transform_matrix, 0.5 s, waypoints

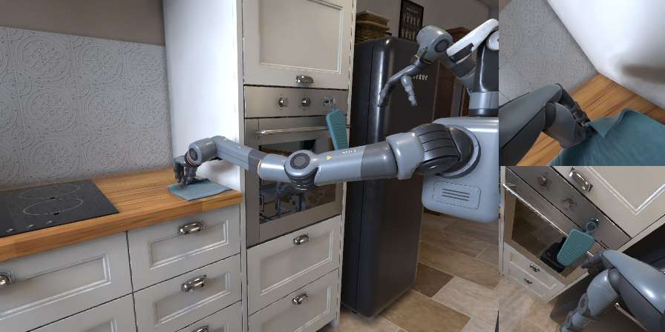R 343 -130 1216, 0 0 -100, 100 0 0, 96, tips 17 -13 122, 29 106 123, 6 107 125, -18 107 121. L 821 499 940, 43 -2 -90, -90 -3 -43, 0, tips 16 -32 124, 24 -49 124, 6 -43 123, -13 -47 121. Camera -194 946 1201, 79 -58 -19, -60 -80 -1
right matrix: -0.001 1.000 -0.001 0.343 1.000 0.001 0.000 -0.130 0.000 -0.001 -1.000 1.216; gripper: 0.096; thumb: 0.017 -0.013 0.122; index: 0.029 0.106 0.123; middle: 0.006 0.107 0.125; ring: -0.018 0.107 0.121
left matrix: 0.016 -0.904 0.427 0.821 -0.999 -0.026 -0.018 0.499 0.027 -0.426 -0.904 0.940; gripper: 0.000; thumb: 0.016 -0.032 0.124; index: 0.024 -0.049 0.124; middle: 0.006 -0.043 0.123; ring: -0.013 -0.047 0.121

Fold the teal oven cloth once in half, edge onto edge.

right matrix: -0.001 1.000 0.000 0.343 1.000 0.001 0.000 -0.130 0.000 0.000 -1.000 1.216
left matrix: 0.016 -0.904 0.427 0.825 -1.000 -0.026 -0.018 0.498 0.027 -0.426 -0.904 0.953; gripper: 0.038; thumb: 0.017 -0.018 0.123; index: 0.026 -0.075 0.125; middle: 0.006 -0.071 0.124; ring: -0.015 -0.075 0.122
